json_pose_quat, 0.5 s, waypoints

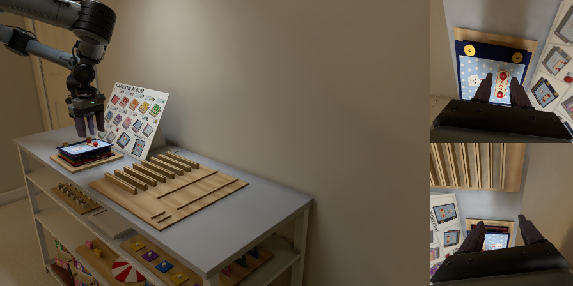R 359 -194 178, 0 0 -100, -97 -24 0, 71. L 430 20 105, 0 -5 -100, 100 -4 1, 39. Base. Camera -172 -1352 555, 67 66 -34, 70 -71 -1
{"right": {"position": [0.359, -0.194, 0.178], "rotation": [0.000, -0.787, 0.617, 0.001], "gripper": 0.071}, "left": {"position": [0.430, 0.020, 0.105], "rotation": [0.018, 0.722, 0.691, -0.015], "gripper": 0.039}, "base": [0.000, 0.000, 0.000]}

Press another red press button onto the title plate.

{"right": {"position": [0.323, -0.203, 0.197], "rotation": [-0.001, -0.813, 0.582, 0.000], "gripper": 0.092}, "left": {"position": [0.387, 0.082, 0.144], "rotation": [0.010, 0.781, 0.624, -0.011], "gripper": 0.069}}
